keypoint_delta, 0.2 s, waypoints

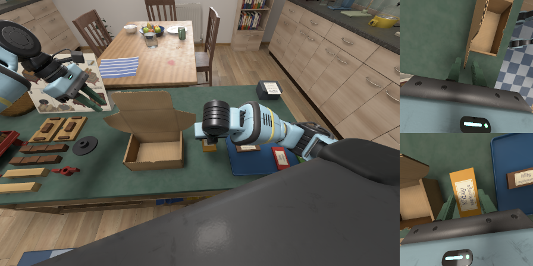R 36 451 306, -3 94 34, 100 0 8, 53. L -351 319 353, 35 94 5, 7 3 -100, 25. Base. Head -19 54. Camera 577, 0 81 59, 100 0 0

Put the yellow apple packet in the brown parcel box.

R451500493506499501490500499 L500500500500500500500500500 B500500500 E501500
